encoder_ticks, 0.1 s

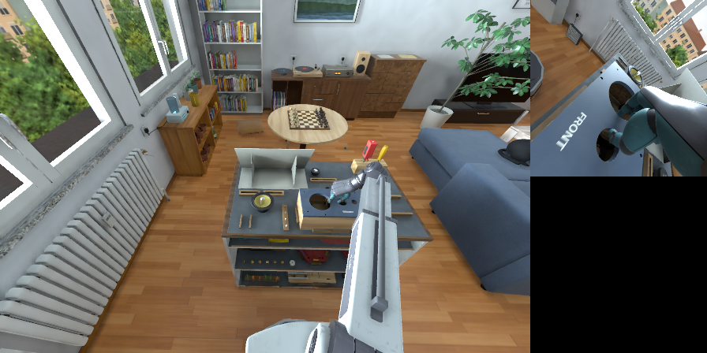R joints 24 86 165 36 -95 -116, 649 -157 146, 13 -2 -99, 1 100 -2, 6, tips 15 34 121, 16 78 123, 7 33 70, -8 29 64, -17 31 56. Torso joints 694. Base. Camera 37 172 879, 73 2 -69, 2 -100 0
2324,3026,165,2453,970,728,6,15,34,121,16,78,123,7,33,70,-8,29,64,-17,31,56,694,0,0,2048

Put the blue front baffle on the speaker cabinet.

2324,3026,165,2453,970,728,8,15,31,121,16,81,123,7,33,70,-8,29,64,-17,31,57,694,0,0,2048
